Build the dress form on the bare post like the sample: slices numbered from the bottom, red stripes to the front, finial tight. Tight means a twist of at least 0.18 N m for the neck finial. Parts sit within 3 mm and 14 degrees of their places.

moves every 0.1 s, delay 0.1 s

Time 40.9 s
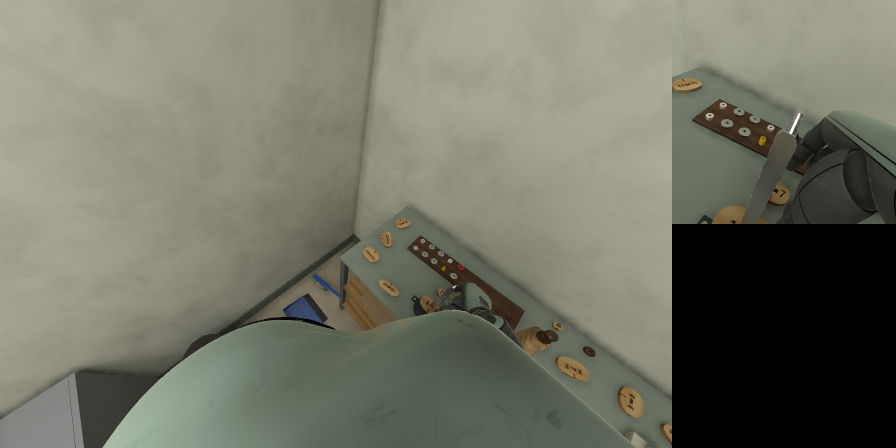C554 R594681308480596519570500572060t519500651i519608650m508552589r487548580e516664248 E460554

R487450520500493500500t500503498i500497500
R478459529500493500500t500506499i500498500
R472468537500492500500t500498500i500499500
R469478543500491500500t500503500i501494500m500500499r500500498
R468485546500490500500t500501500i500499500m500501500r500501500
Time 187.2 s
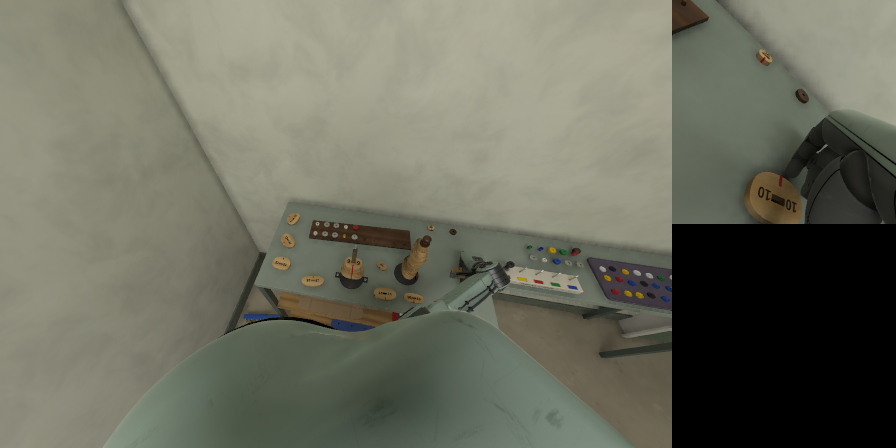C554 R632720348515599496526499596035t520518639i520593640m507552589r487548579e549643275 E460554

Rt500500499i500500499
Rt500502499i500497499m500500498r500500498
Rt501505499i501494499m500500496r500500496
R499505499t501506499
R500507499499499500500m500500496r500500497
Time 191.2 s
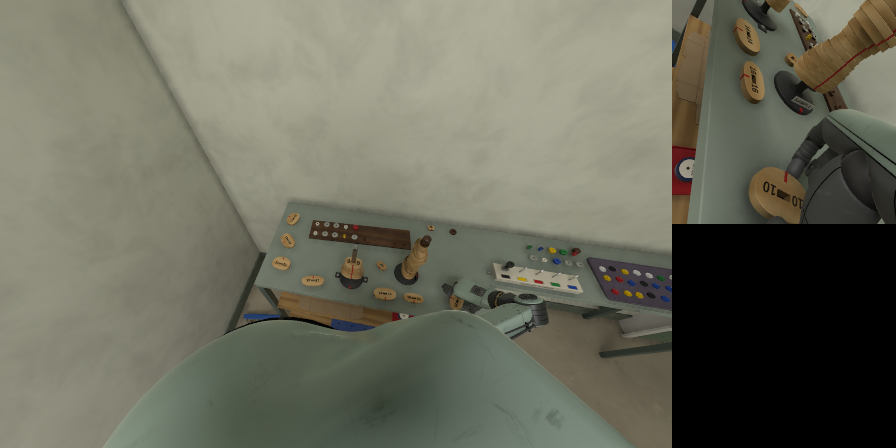C554 R617721318511599511429500570028t521524632i522588633m508554575r486552568e560638265 E460554

R500507500
Rt501503499i500498499
R500503500499500500500
hold
Rt500503498i500497499
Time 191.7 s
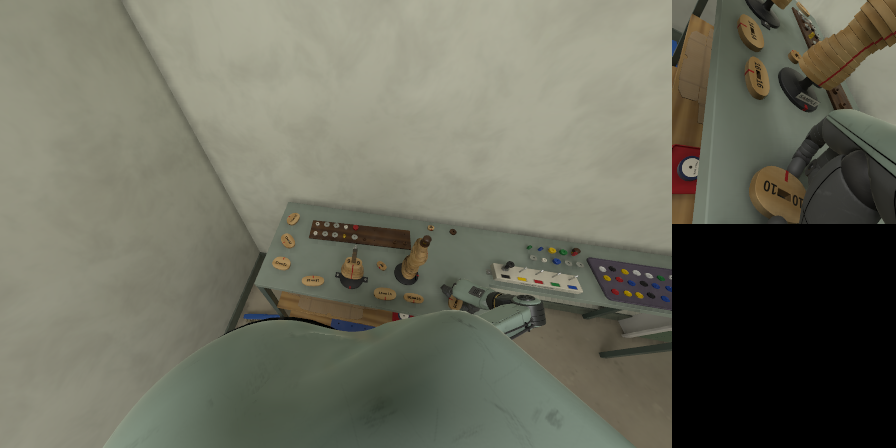C554 R618722319511599511429500570027t522525631i522588631m508554575r486552568e561637265 E460554

Rt500502499i500498500
R499502499t500501500i500499500
Rt500500501i500500501
R499501499t500499502i500501502
R499498499t499499503i499501503
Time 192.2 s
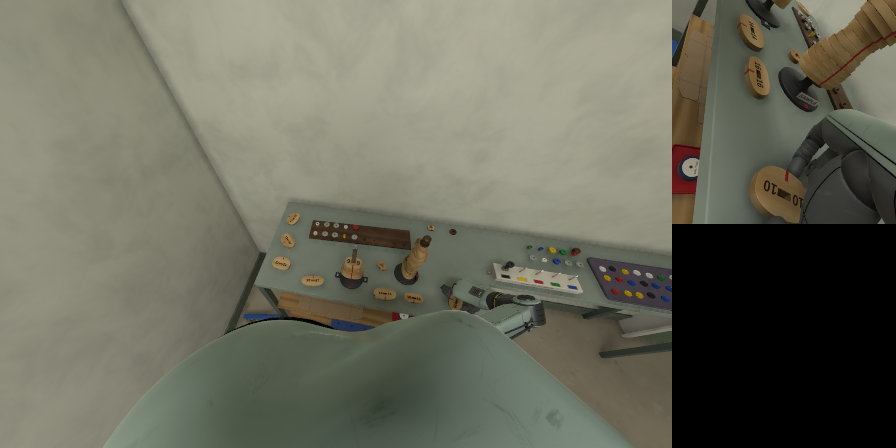C554 R618722319511599511429500570029t521524631i522588632m508554575r486552568e561637265 E460554

R499492500t498499504i499502504
R499486500499502500500t499497507i499503507
R500484499498508502500t499494509i499506509m500499504r500499503
R500486497497514504500t497495506i499505506m500498508r500497507
R501490496497518505500t499496502i499503503m500498509r500497508
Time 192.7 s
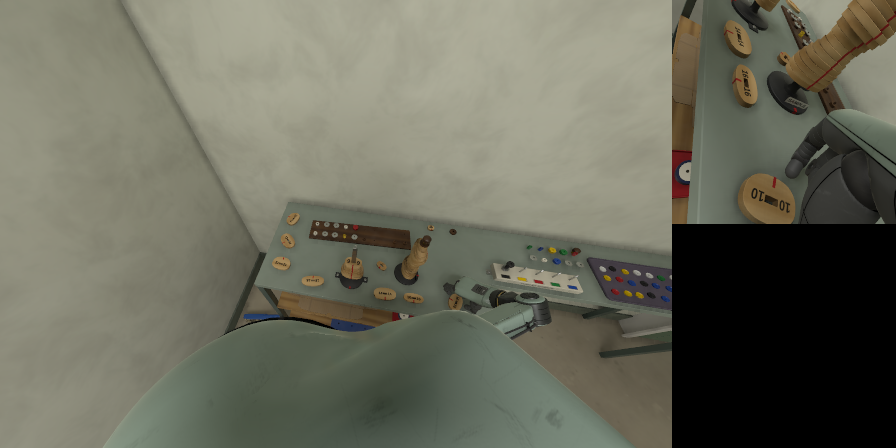C554 R617716318509599507438500578038t519517642i520596643m508553580r487550571e557641263 E460554

R502494497497521505500i500501500m500499508r500499507
R502495497497523506500i500501500m500500506r500500505
R501496496498525506500t501499500
R502496496498527505500r500500502
R502497496499528505500m500500501
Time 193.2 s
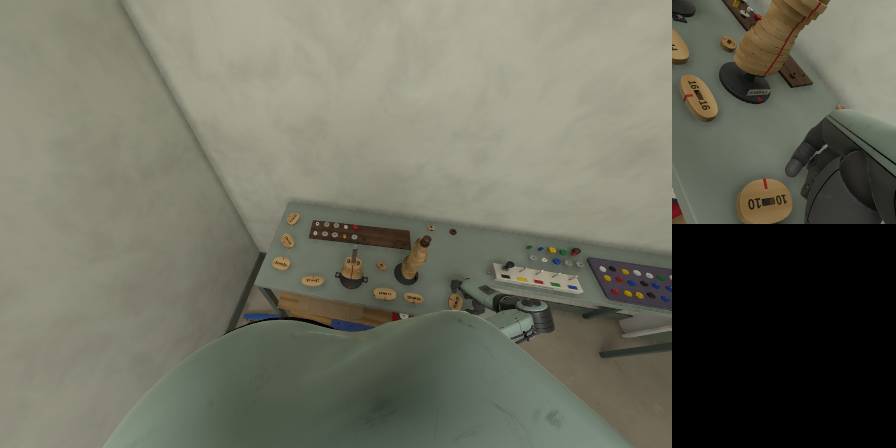C554 R618713315500600500478500598040t519515642i520597643m508552589r487549579e549648259 E460554

R502497496500530505500
R502498496501531504500
R502498497501532503500
R501498497501532503500
R501498498501532503500
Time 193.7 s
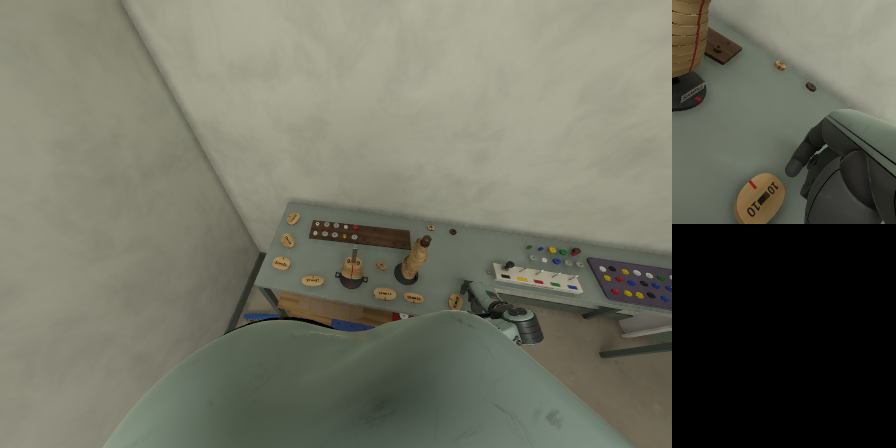C554 R619712314492600503537500593040t520515642i520597643m508552589r487549579e536657254 E460554

R501499498501532502500
R500500498502532502500
R498500499502531502500
R498500499502530501500
R497501500502529501500
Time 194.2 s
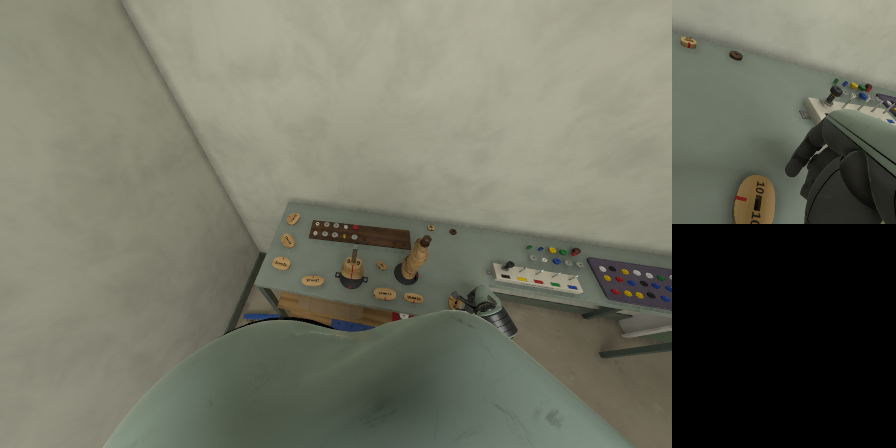C554 R619711313492599512583500556040t520515642i520597643m508552589r487549579e522662252 E460554

R496502500502528501500
R496502501502527500500
R495502501502527500500
R495502501502527500500
R494503501502527500500
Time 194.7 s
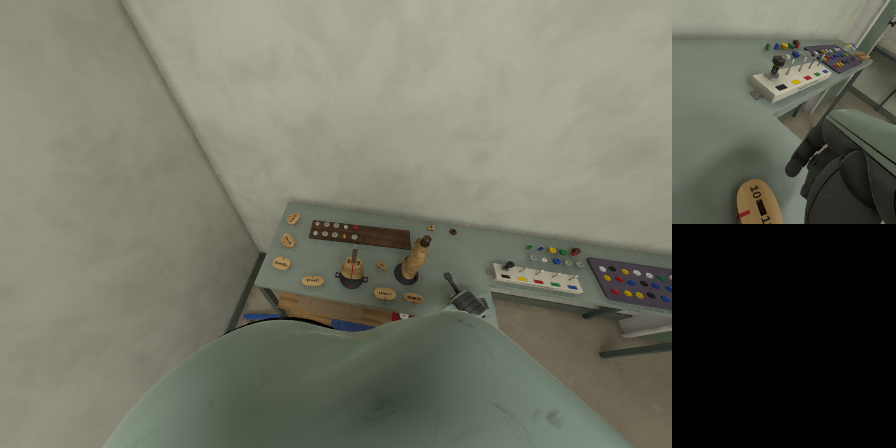C554 R617712313499598519600499506040t520515642i520597643m508552589r487549579e514664252 E460554

R493503502502528500500
R493503502503528500500
R493503502502527500500
R493502502502526499500
R494502503502522499500
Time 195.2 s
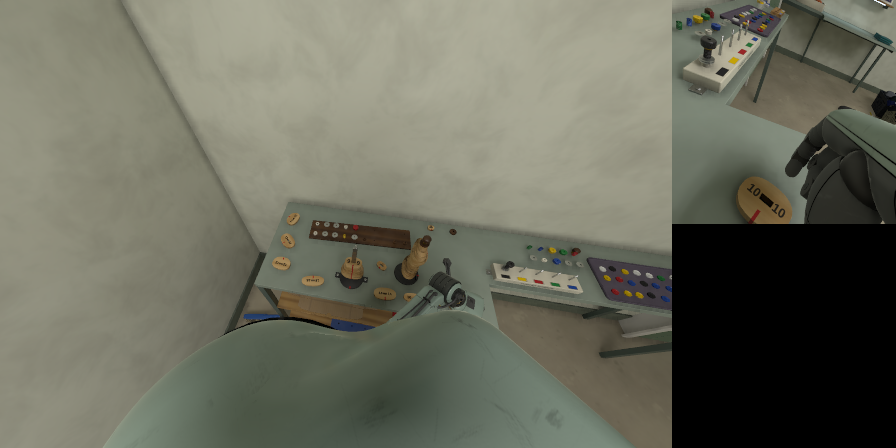C554 R614713314511597521590499456040t520515642i520597643m508552589r487549579e513664256 E460554

R495502502501515500500
R498501501500508500500
hold
hold
R503505501500499501500t500501498i500499498
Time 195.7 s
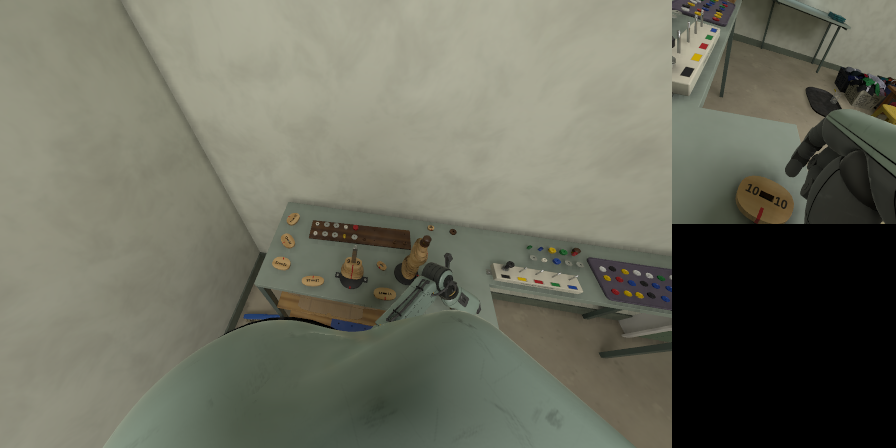C554 R613714315515597520582499443040t520515642i520597643m508552589r487549579e514663259 E460554

R507510503500498501500t501504492i501496492
R507516503t502507487i502493488
R505520503500498500500t502509490i502491491
R503517501t502510495i502491496
R501512500t500504501i500501500
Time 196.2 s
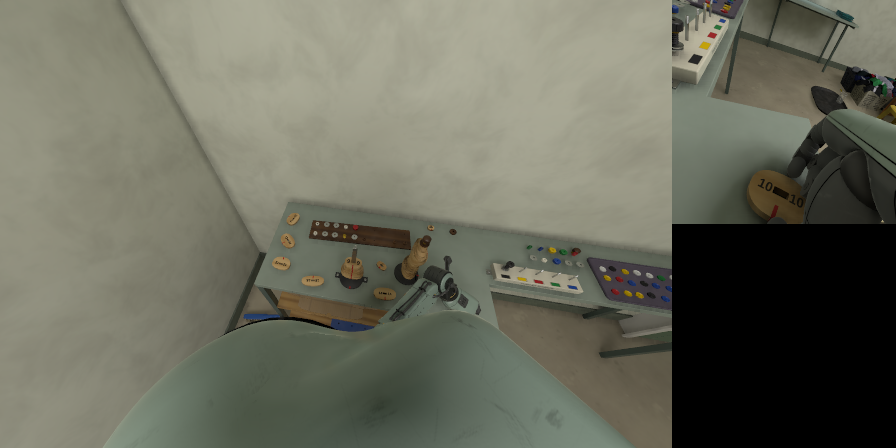C554 R615722316513597520584500446025t522525629i522587631m508552589r487549579e516662260 E460554

Rt500501499i500499499m500500499r500500499
R499505500t500502499i500497498m500500496r500500496
Rt500503498i501495498
Rt500505499i501494499m500500496r500500496
R499501499m500500496r500500497
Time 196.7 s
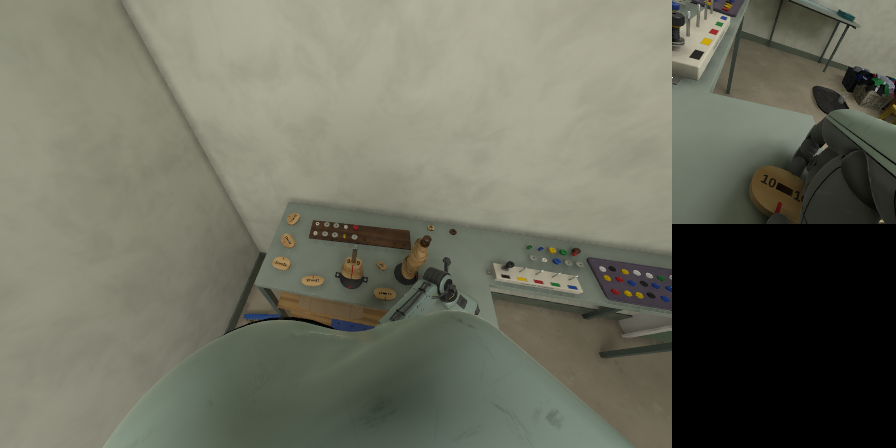C554 R616723316513597520584500446025t522525628i522587630m508552585r487549575e516662260 E460554

Rm500500496r500500497
Rm500500496r500501497
R499499500
R499491500m500500496r500501497
R499481500
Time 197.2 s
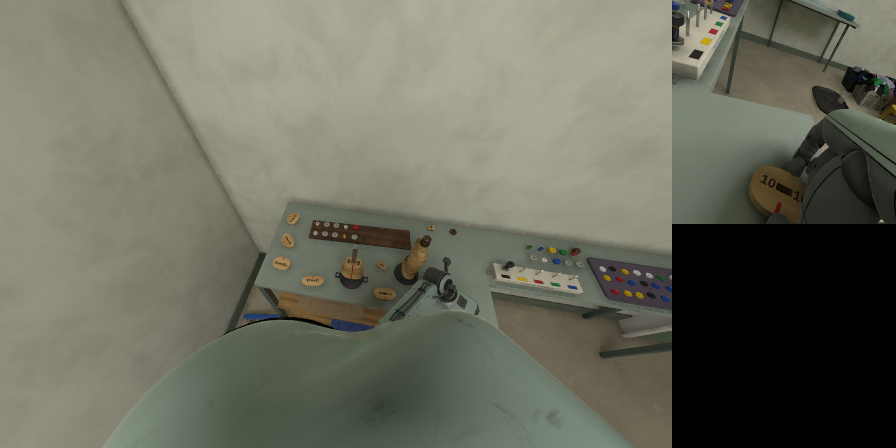C554 R615722316513597520584500446025t522526629i522587630m508552579r486550571e516662260 E460554

R497469499500498500500m500501497r500501497
R492459499500495500500
R484456498500489500500
R476457498500484500500
R468459498500480500500
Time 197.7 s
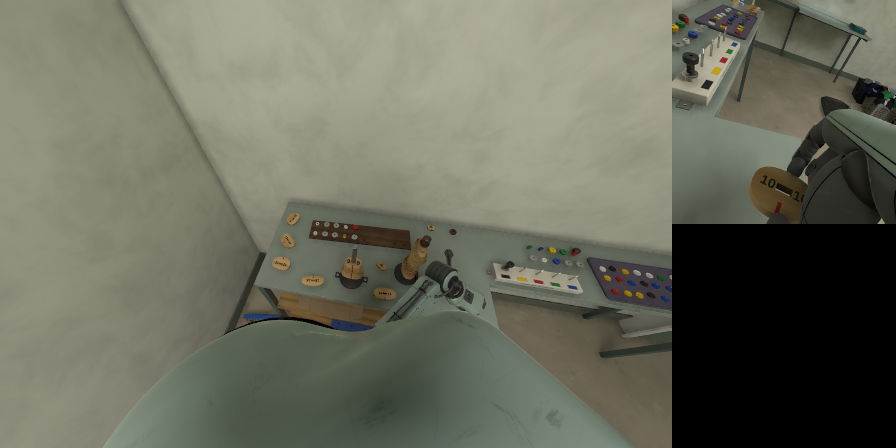C554 R608701315510597522591500459025t522526629i522587630m508553576r486551568e510664255 E460554

R461462499500475501500
R456465501500472501500
R454467503500470501500
R452468507500470501500
R452468510500470501500
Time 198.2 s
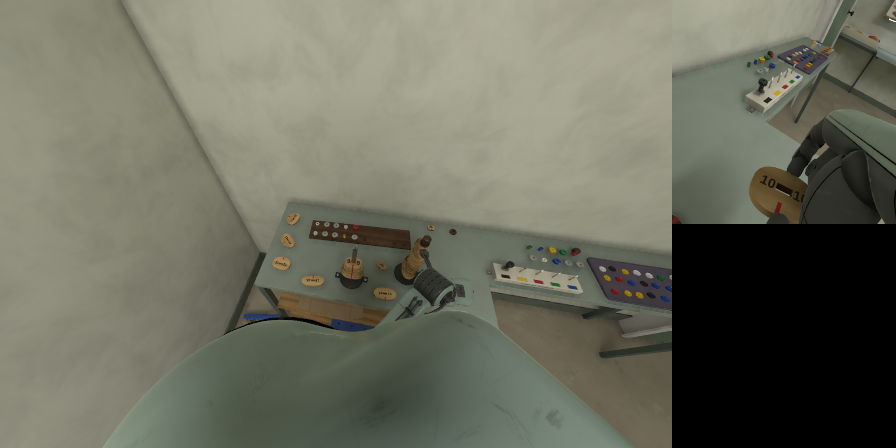C554 R584681317498597524600500509025t522526629i522587630m508553576r486551568e499667245 E460554

R452469513500471501500
R453469516500471501500
R453469518500471501500
R453469520501471501500
R453471521501471502500
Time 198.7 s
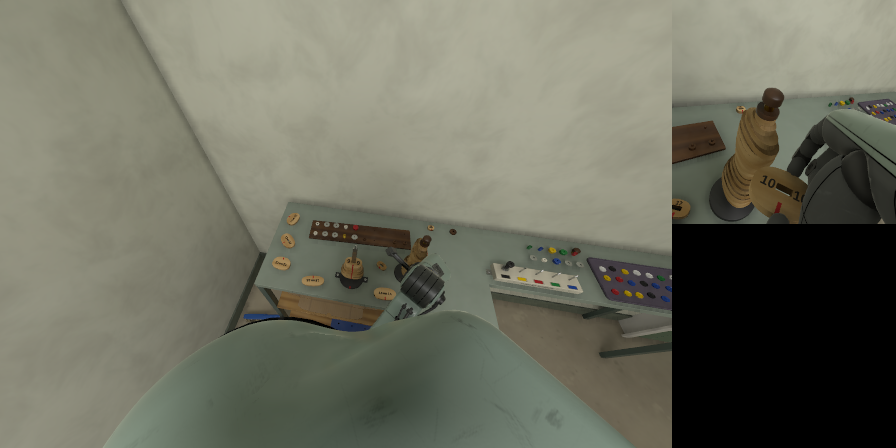C554 R558664325487597519581499559025t522526629i522587630m508553576r486551568e499667246 E460554

R453472521500471502500
R451476522500471501500
R449481523500470501500
R449489523500471502500
R451498522500474502500
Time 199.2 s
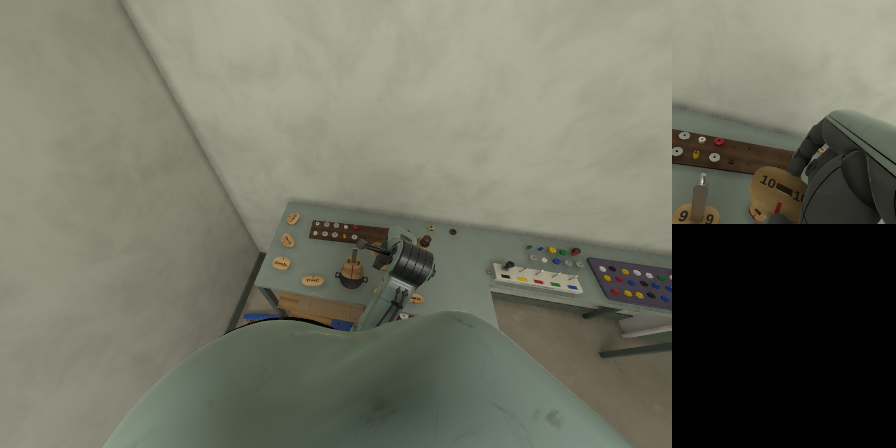C554 R531653336479597509539500592025t522526629i522587630m508553576r486551568e505665256 E460554

R460504518500480501500
R473505513500487501500
R485504507501493502500
R494502502501497501500
hold
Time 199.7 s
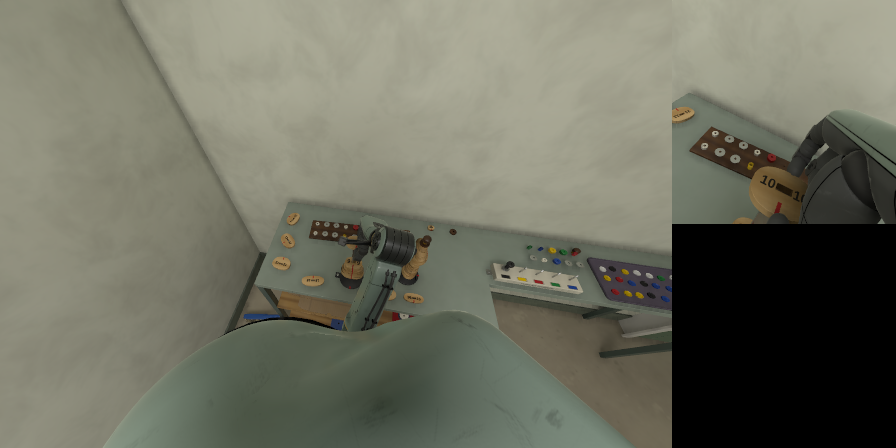C554 R518655341477597504518500598025t522526629i522587630m508553576r486551568e503665258 E460554

R500500501500500501500
R500500501
hold
R499502500
R497506501
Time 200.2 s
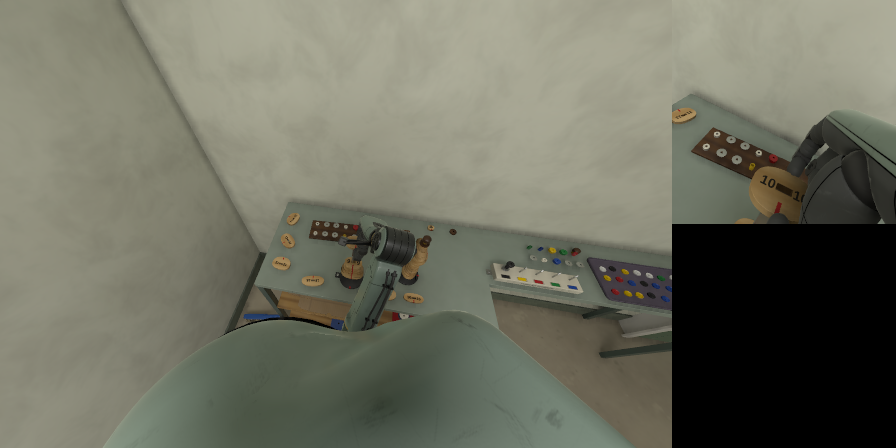C554 R517655341476597504518500598025t522526629i522587630m508553576r486551568e503665258 E460554

R496508502
R498507501
R500505499
R500503497
R500503497
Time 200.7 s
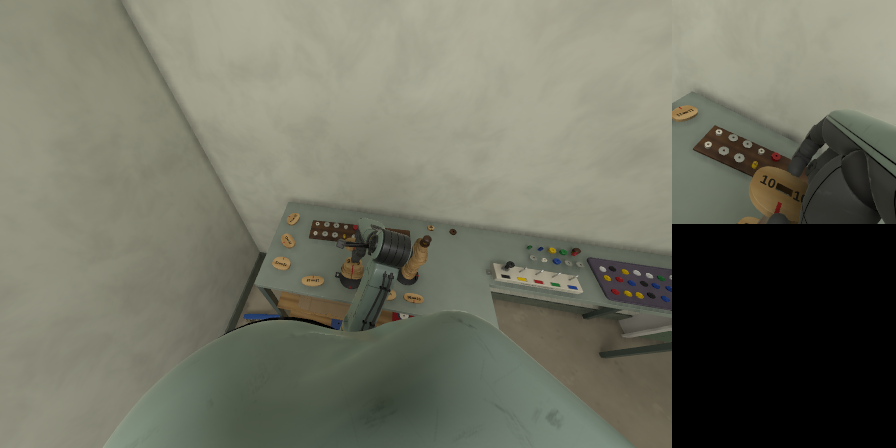C554 R516659341476597504518500598025t522526629i522587630m508553576r486551568e501665255 E460554

R501506499
R502508499500501500500
R502509499
R501507500
R501505502
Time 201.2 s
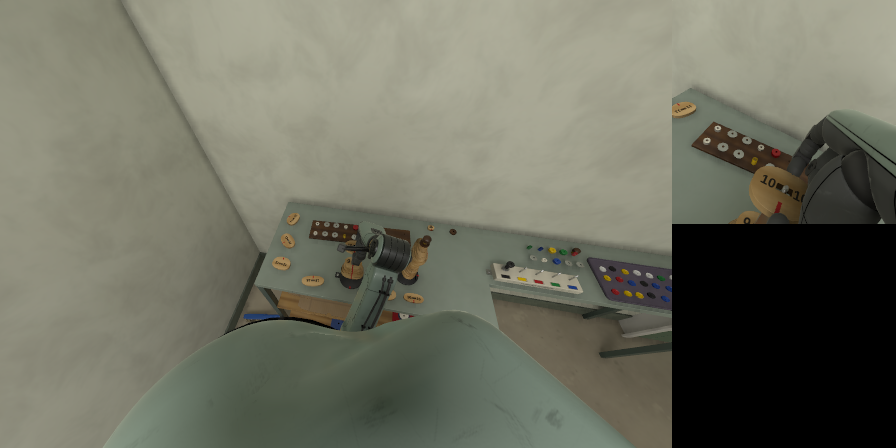C554 R517662341476597504519500598025t522526629i522587630m508553576r486551568e500666252 E460554

R501505503
R500507502
R500513500501500501500
R500522499501500502500
R500532499500500503500
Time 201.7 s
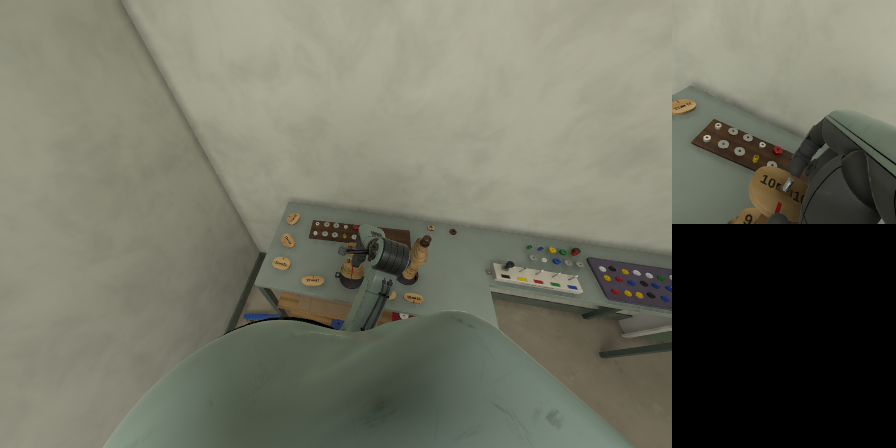C554 R517669342474597505518500598025t522525629i522587630m508553576r486551568e498667248 E460554

R500540500
R500537500501500501500
R500527499
R500517499
R500512500
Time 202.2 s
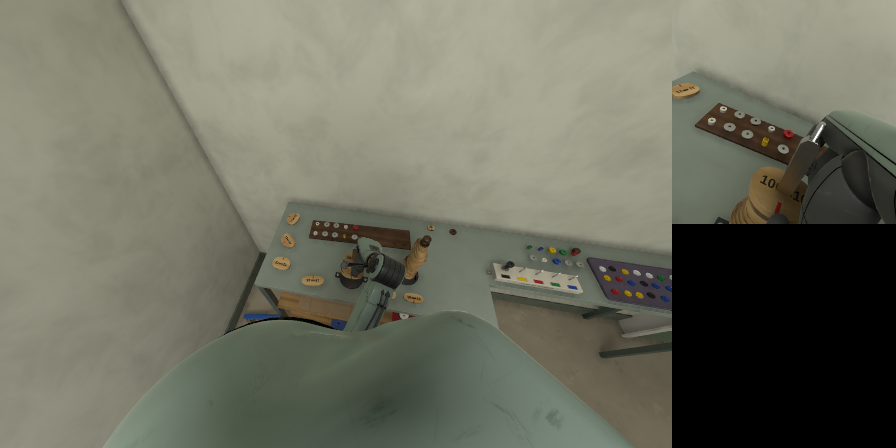C554 R517686341472596505518500598025t522525629i522587630m508553576r486551568e493667240 E460554

R500508500
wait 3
Rm500501499r500501499
Rt500502499i500497499
Rt500499500i500500501m500499500r500499500
R500499500i500501500m500499501r500499501
R500497500t500499500
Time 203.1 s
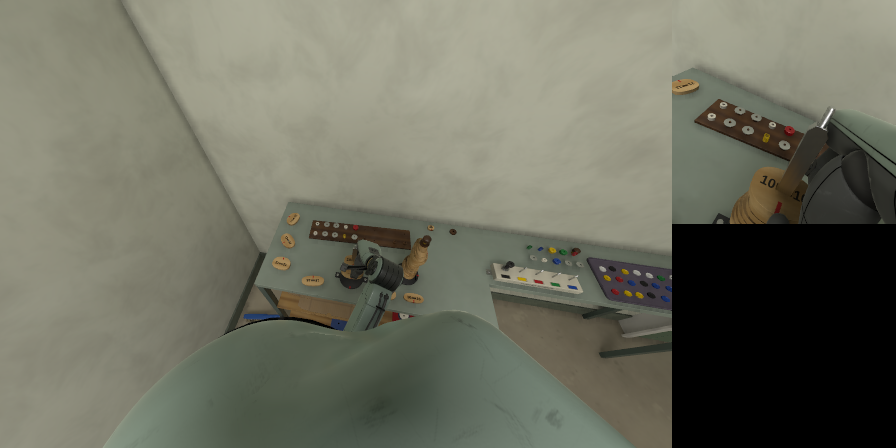C554 R517687341472596505518500598027t522525629i522588631m508553576r486551567e493667239 E460554

R503491500t500499500i500501499
R505485499t500498500i500501500
R503484499t499494506i499505506m500500501r500500501
R501485500t497493509i498506509m500499507r500498506
R500491500t496496508m500500507r500498507
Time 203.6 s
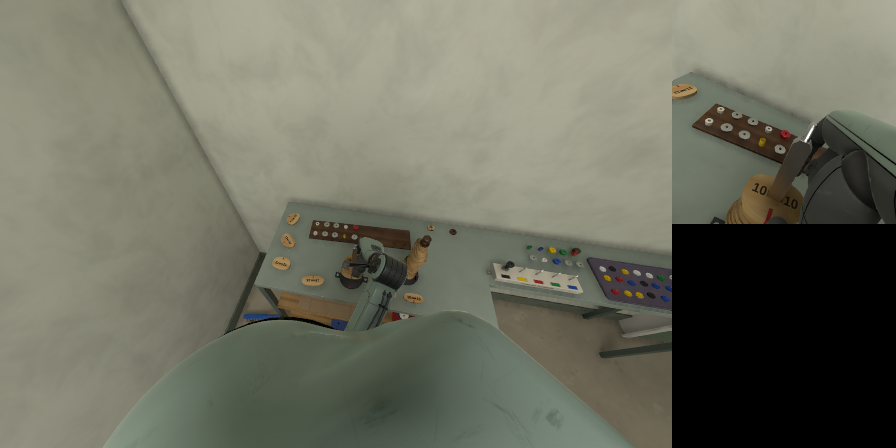C554 R518681341472596506518500598033t522520632i521592635m508553577r486550569e495667242 E460554

R500497500t498499503m500500507r500498507
Rt500500501m500500506r500500506
Rm500500505
hold
Rt501497503i499504504
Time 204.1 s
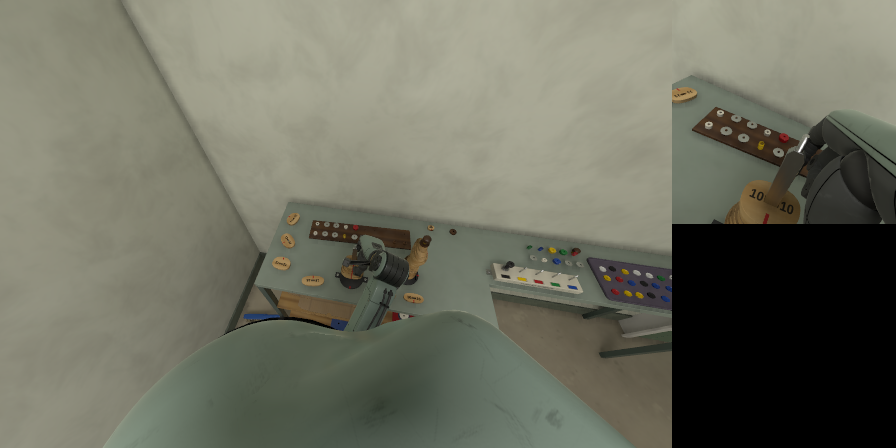C554 R519680341472596505518500598037t520517638i520595639m508552588r487549579e495667242 E460554

Rt501489508i498514509m500500501
Rt500479510i499519510
Rt499477506i501520505
Rt498483501i502511501r500500501
Rt502492499i501508498
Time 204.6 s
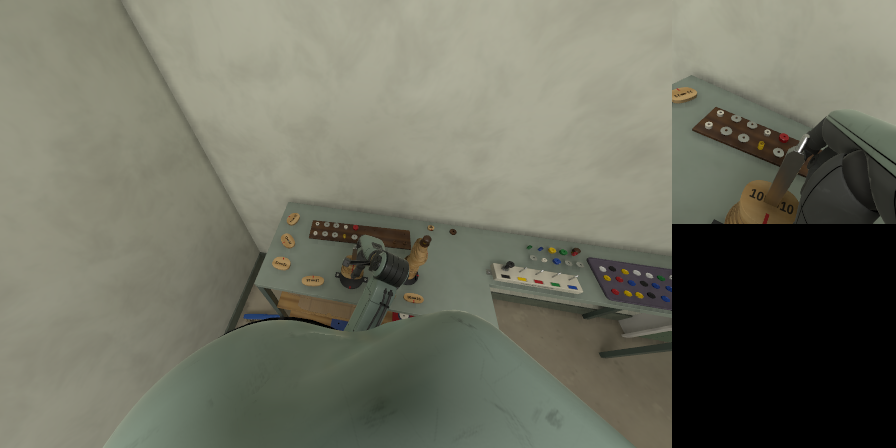C554 R519680341472596505518500598076t519491648i520621650m508552589r487549579e495667242 E460554

Rt500496499
hold
Ri500501500
hold
hold
